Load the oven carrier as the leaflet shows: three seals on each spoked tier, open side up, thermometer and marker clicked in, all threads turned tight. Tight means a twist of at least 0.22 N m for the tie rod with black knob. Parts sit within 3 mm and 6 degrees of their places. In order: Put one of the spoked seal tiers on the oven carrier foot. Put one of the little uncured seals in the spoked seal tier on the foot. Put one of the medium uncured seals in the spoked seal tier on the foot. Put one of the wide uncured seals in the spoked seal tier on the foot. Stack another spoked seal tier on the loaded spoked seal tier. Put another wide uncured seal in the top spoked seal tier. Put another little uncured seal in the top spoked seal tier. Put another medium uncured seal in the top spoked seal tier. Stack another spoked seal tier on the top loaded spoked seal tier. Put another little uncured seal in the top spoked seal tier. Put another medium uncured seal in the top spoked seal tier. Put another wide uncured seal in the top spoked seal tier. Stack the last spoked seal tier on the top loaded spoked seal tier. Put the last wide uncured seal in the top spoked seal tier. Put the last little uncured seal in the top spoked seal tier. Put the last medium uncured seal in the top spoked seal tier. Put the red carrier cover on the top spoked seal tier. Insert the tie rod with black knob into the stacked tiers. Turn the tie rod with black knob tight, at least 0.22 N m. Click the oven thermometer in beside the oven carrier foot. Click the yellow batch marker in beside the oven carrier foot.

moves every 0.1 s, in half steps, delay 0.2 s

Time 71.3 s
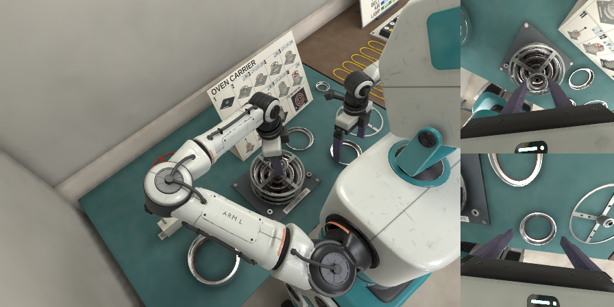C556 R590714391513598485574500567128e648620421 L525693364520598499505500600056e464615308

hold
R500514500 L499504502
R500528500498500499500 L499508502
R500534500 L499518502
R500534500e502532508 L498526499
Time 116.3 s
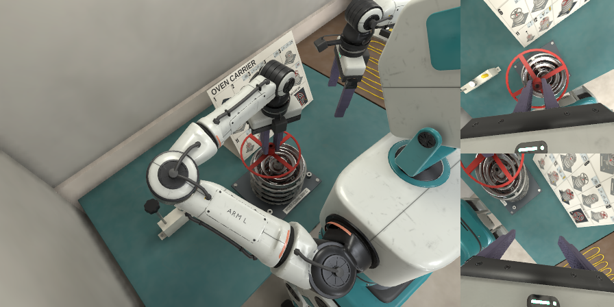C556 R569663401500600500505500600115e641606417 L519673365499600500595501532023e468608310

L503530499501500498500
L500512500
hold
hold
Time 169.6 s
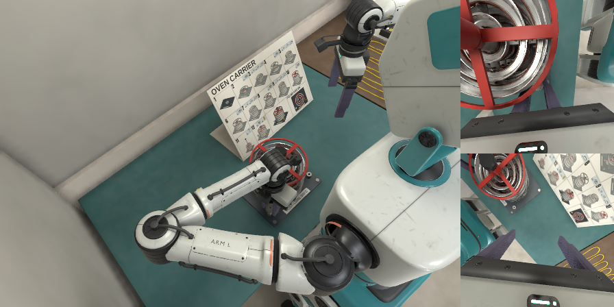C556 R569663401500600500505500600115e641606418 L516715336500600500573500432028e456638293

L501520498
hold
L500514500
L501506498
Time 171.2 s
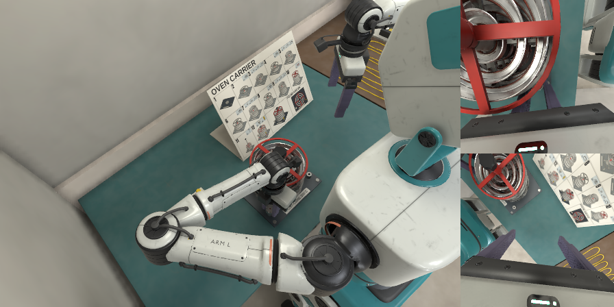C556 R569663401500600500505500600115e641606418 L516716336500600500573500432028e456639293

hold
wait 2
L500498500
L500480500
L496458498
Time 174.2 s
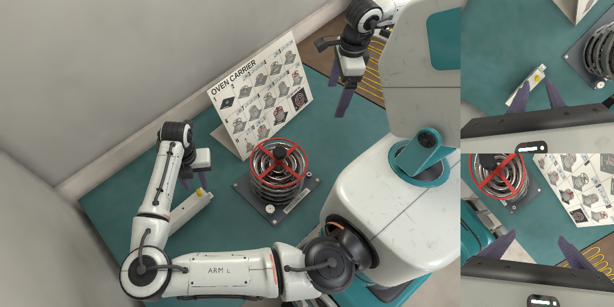C556 R569663401500600500505500600115e641606417 L460698350500600500600500505041e454633275

L501534503
L502526501
L500512500
hold
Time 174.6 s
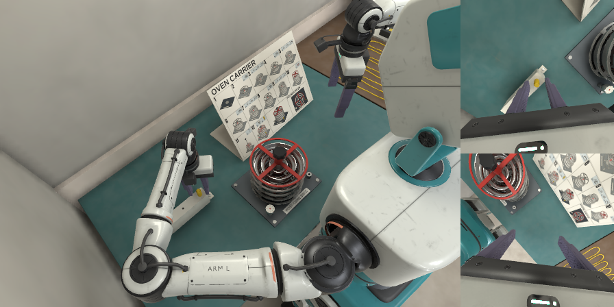C556 R569663401500600500505500600115e641606418 L460707350500600500600500505041e454635275

hold
L500500500501500498460
hold
L500500500500500500500
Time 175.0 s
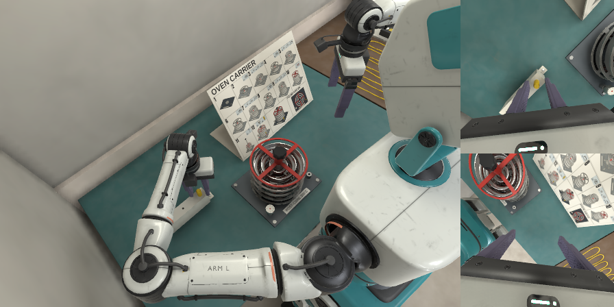C556 R569663401500600500505500600115e641606418 L460708350500600500600500505041e454636275

hold
L500500500
hold
hold
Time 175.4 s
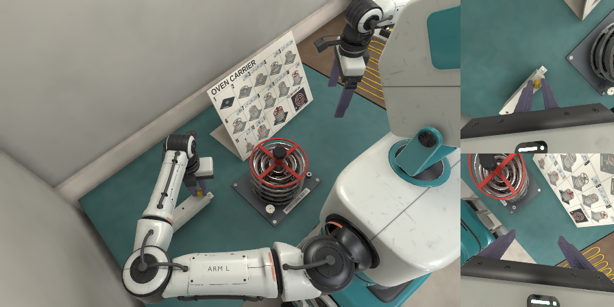C556 R569663401500600500505500600115e641606418 L460708350500600500600500505015e454636275

hold
R504500502 L502496501
R514502512 L502474501
R528502524 L502446501
R539502532 L503418499
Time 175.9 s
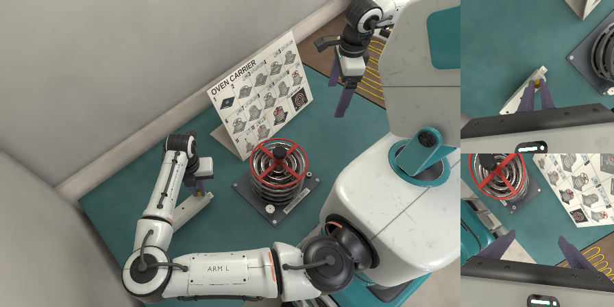C556 R569663401500600500505500600115e641606418 L460708350500600500600500505014e454636275

R542500536 L503402499
R535500532 L500394500e504458509
R527500526 L500392500
R515500515 L504392500497494501500
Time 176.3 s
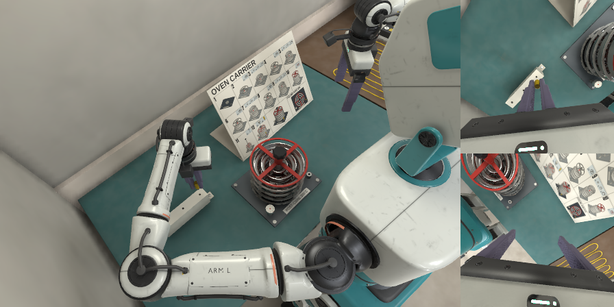C556 R576663407500600500505500600115e650610417 L460692350500600501600500505014e454631275

L514396503497488501500
L536406508500480500500e511454526
L561420512500472500500e516442525
L585444516498466499500e518446530
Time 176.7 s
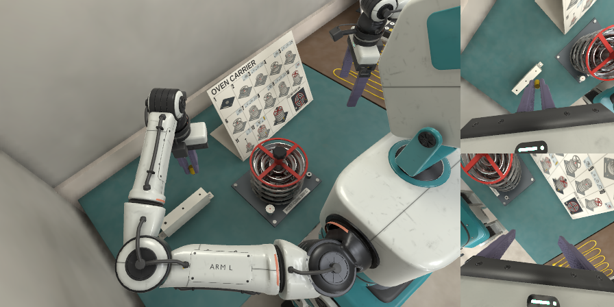C556 R580663411500600500505500600115e653612417 L462668350500600500600500509014e456622279

L598468520498464499500e517458536
L604488521501464498500e516468538
L604496521501462498500
L602500520501462498500
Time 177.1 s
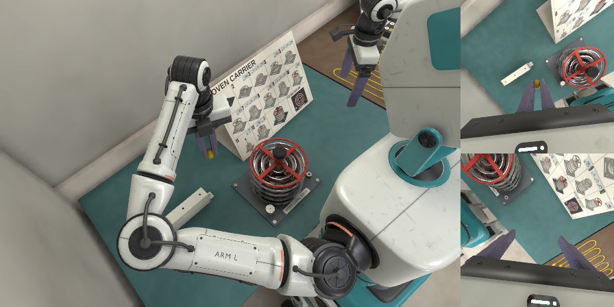C556 R580663411500600500505500600115e653612417 L479655354499600499594501533014e460611285

L601500522501464498500
L601500522501464498500
L601500519501462498500e537462549
L601500519501462498500e542460549
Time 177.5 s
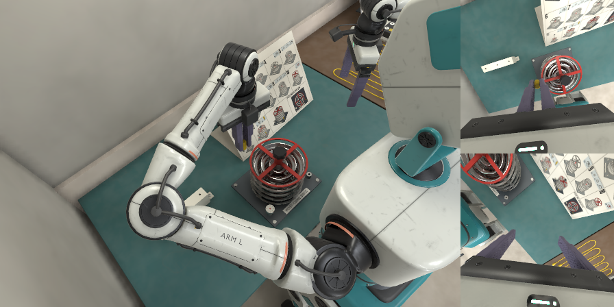C556 R580663411500600500505500600115e653612417 L501655358499600500582501558014e464605295

L602500520501462498500e547462552
L604504521501462498500
L606508522501464498500
L603520523502464496500
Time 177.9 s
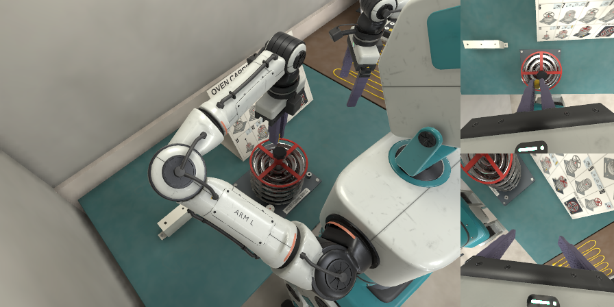C556 R580663411500600500505500600115e653611417 L523655362499600499562501578014e474596307

L595538521502466496500
L575564517501470498500
L554586513501476498500
L530602507501486498500
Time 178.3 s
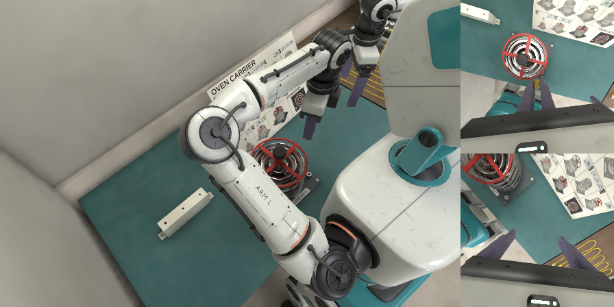C556 R580663411500600500505500600115e653612417 L545660367500600500539501592014e487591320

L510608503
L501608503
L500604500
L500590500e503532524
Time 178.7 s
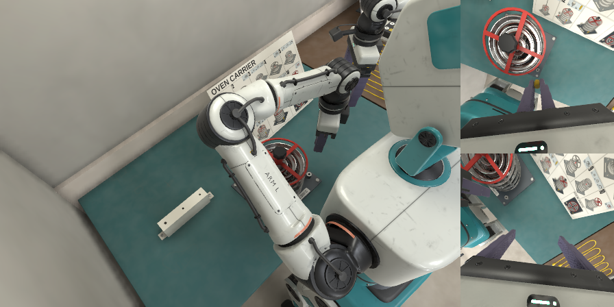C556 R580663411500600500505500600115e653612417 L553681369500600499528501596014e492596329

L500576500e506526519
L500560500
L498546499
R500498500 L500524500
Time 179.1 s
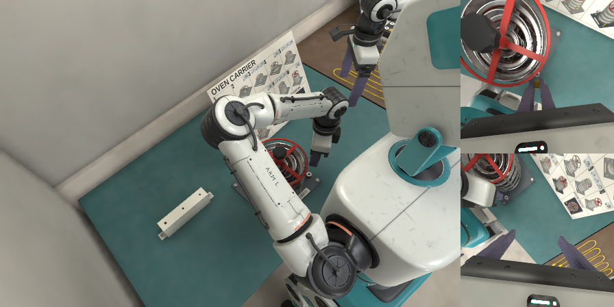C556 R580663411500600500505500600115e653612417 L553701369500600500528500596014e492604335

hold
hold
hold
hold
